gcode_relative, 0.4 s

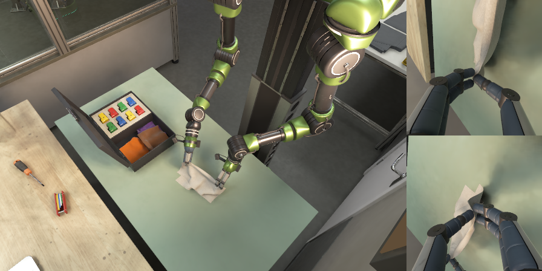R 423 -55 933, 37 20 -91, -67 -62 -41, 0, tips 0 -9 144, 12 6 146, -12 7 146. L 384 135 932, 65 13 -75, -73 -15 -66, 0, tips 0 7 144, 12 -7 145, -12 -7 145. Base. Camera 801 423 2084, -39 -39 -83, -74 68 3

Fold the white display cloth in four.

T1 G91 G1 X-24.0 Y2.7 Z-18.5 A2.1 B-0.7 C1.5 S0.0
T2 G91 G1 X-21.9 Y2.7 Z-19.1 A0.3 B-1.9 C-0.6 S0.6
